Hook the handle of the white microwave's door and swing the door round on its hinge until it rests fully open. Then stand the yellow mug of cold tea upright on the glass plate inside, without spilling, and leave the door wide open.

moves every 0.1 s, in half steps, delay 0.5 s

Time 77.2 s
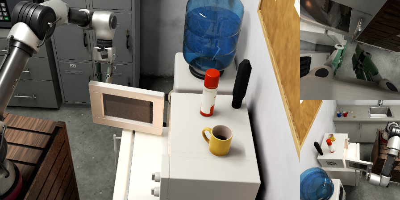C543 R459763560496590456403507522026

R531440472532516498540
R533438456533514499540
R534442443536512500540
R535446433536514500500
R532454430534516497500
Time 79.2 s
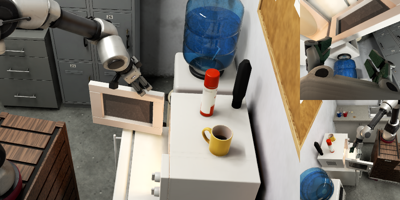C543 R495728518532581549444475579099

R552508424497530473500
R553508425497530473500
R553504428497532473500
R554502433495532475500
R554500437493532476500
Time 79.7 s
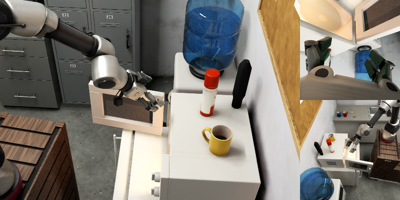C543 R509728499561568540463481591099

R554498440493534478500
R551498444492536481500
R551502447490536485500
R551504451491536490500
R549504455493534493500
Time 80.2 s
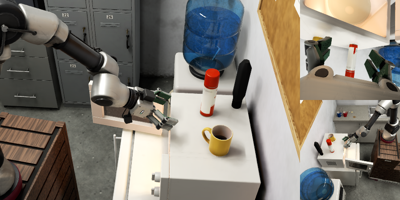C543 R523730479583552517486490598099

R543504467495524496500
R531502482496512498500
R516498494
R504496499
hold
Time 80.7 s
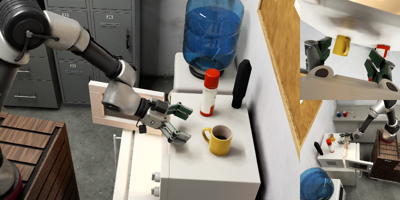C543 R536731463591540486517498599099

hold
hold
hold
hold
R498496501
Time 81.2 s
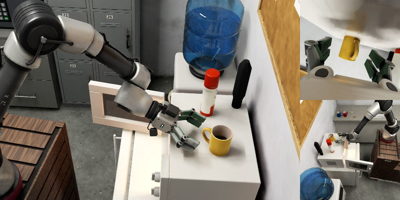C543 R544732458589537474528500596099

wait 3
R508500497
R521502495
R539506490
R552508487
R558506485
R553504486
R541500489
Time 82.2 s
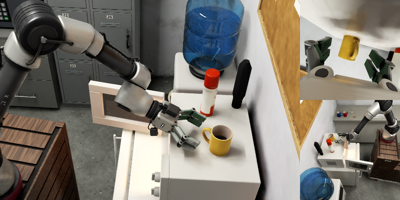C543 R544732458589537474528500596099

R528500491
R514496496
hold
R497496499
R497498499500500500460
